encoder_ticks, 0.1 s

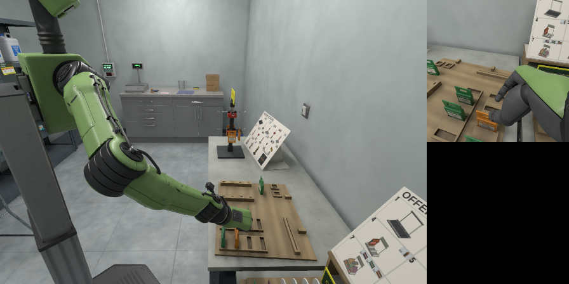R joints -41 68 87 -8 122, 364 -534 997, 37 33 -87, 67 -74 0, 11, tips 15 28 125, 15 65 125, 7 43 74, -10 40 66. Torso joints 926. Base. Camera -112 -877 1579, 64 64 -42, 71 -70 1
1585,2826,3032,1959,3432,11,15,28,125,15,65,125,7,43,74,-10,40,66,926,0,0,2048

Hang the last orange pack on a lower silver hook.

1583,2830,3034,1958,3436,11,15,29,124,15,65,125,7,43,74,-10,40,65,922,0,0,2048
